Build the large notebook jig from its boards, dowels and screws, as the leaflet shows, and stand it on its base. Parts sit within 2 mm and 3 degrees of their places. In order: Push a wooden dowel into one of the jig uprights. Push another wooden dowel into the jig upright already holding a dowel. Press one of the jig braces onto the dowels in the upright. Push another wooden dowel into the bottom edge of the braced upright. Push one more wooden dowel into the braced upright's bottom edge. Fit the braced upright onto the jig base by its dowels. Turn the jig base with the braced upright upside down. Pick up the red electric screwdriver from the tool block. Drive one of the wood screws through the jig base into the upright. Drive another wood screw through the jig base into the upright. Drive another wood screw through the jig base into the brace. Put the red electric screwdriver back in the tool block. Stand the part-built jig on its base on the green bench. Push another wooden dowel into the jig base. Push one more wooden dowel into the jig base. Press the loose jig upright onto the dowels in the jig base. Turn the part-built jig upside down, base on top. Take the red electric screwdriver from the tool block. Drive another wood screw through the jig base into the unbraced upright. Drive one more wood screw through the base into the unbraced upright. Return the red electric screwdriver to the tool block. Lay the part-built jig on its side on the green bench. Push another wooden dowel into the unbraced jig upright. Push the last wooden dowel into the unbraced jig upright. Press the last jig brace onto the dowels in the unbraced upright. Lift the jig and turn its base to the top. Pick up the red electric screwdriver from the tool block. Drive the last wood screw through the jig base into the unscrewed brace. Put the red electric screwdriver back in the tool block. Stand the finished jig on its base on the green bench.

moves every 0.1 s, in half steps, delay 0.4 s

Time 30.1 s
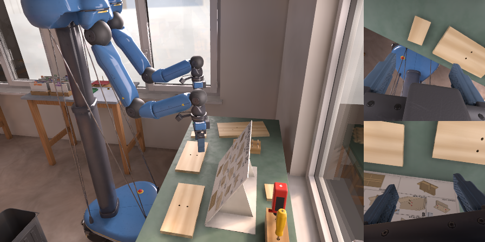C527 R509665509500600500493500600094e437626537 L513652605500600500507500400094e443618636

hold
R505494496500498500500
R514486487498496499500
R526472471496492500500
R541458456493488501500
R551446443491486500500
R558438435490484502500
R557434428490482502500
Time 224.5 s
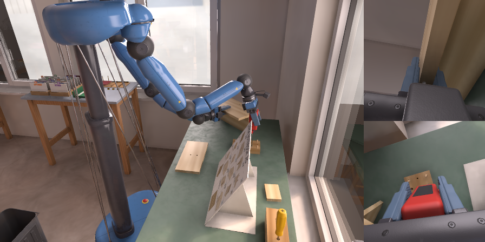C527 R588665557532594489466501406046e495634544 L563678634585501552499600499019e448633618

R500472500500498500500
R500458500
R500456500
R500462500
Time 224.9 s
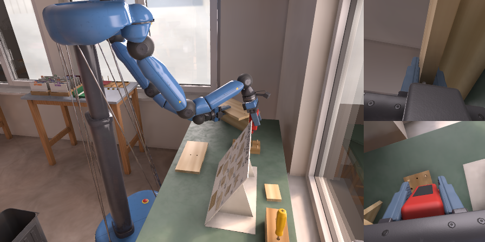C527 R588664557532594488466500406046e496634544 L563678634585501552499600499019e448634618

R498474499
R498484499
hold
hold
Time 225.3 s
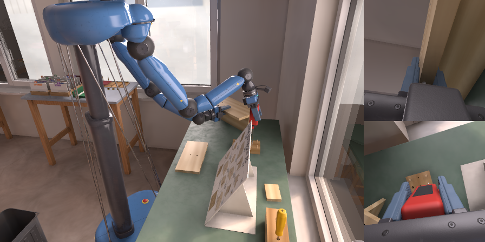C527 R588656557532594489467500406046e498632544 L563678634585501552499600499019e448633618

hold
R499490511500498500500
R499478524500496500500
R498462544500492500500
R499448560500488500500
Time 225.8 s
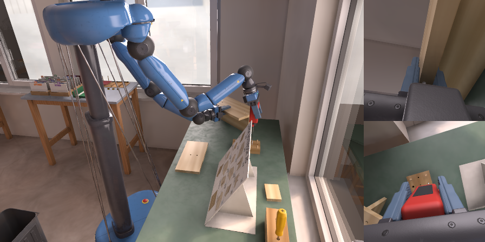C527 R588655557532594489467500406046e499632544 L563678634585501552499600499019e448633618

R499438572500486500500
R499432576500486500500
R498430578500484500500
R498430582502484501500
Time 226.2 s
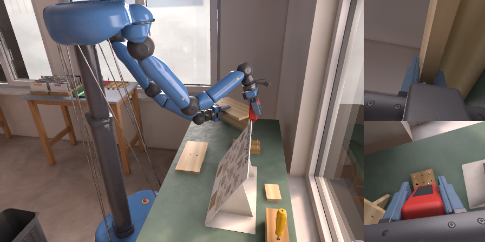C527 R588649564532594490471500404046e502629549 L563678634585501552499600499019e448633618

R498438584502484501500
R498448587500482500500
R498464591500480500500
R497478597500480500500
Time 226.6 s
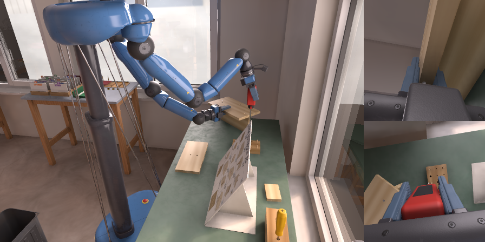C527 R588634581533594494482500402046e508621558 L563678634585501552499600499019e448633618

R497488602500480500500
R498494605503480499500
R498498605503478499500
R498498605500478500500
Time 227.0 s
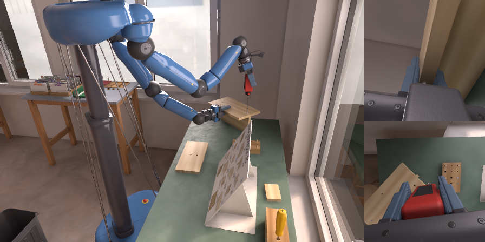C527 R588625601533594498496499400046e511613569 L563678634585501552499600499019e448633618

R499498603500480500500
R497500597503480499500
R498506580503484499500
R498510557501488498500
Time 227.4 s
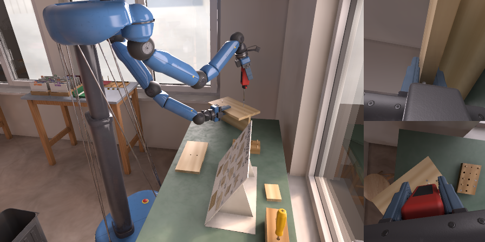C527 R588624624533594504513500401046e512604580 L563678634585501552499600499019e448633618

R499512529
R499510511500498500500
hold
hold
